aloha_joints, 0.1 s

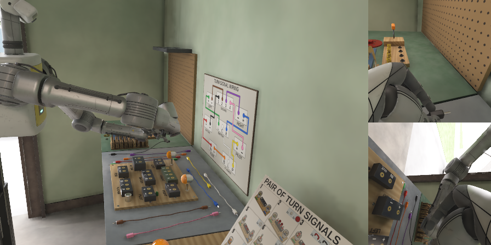R joints 75 32 -91 78 -32 39 36, 597 131 229, 38 60 -70, -85 53 0, 14, tips 15 29 134, 16 71 135, 7 47 80, -11 43 71. L joints 24 34 -28 74 -11 -67 136, 739 477 75, 64 -2 -77, -4 -100 0, 1, tips 17 -38 134, 17 -62 135, 7 -48 68, -11 -45 61. Torso joints 885. Base. Camera 337 -1220 680, 28 92 -27, 96 -28 3
[0.417, 0.590, -0.493, 1.284, -0.192, -1.174, 2.369, 0.01, 0.017, -0.038, 0.134, 0.017, -0.062, 0.135, 0.007, -0.048, 0.068, -0.011, -0.045, 0.061, 1.306, 0.555, -1.581, 1.353, -0.562, 0.679, 0.630, 0.13, 0.015, 0.029, 0.134, 0.016, 0.071, 0.135, 0.007, 0.047, 0.080, -0.011, 0.043, 0.071, 0.885, 0.000, 0.000, 0.000]

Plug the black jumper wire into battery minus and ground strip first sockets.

[0.351, 0.682, -0.475, 1.499, -0.095, -1.223, 2.229, 0.00, 0.017, -0.052, 0.129, 0.020, -0.048, 0.130, 0.007, -0.048, 0.068, -0.011, -0.046, 0.060, 1.310, 0.535, -1.584, 1.338, -0.561, 0.674, 0.632, 0.14, 0.015, 0.029, 0.134, 0.016, 0.072, 0.135, 0.007, 0.047, 0.081, -0.011, 0.043, 0.072, 0.885, 0.000, 0.000, -0.001]
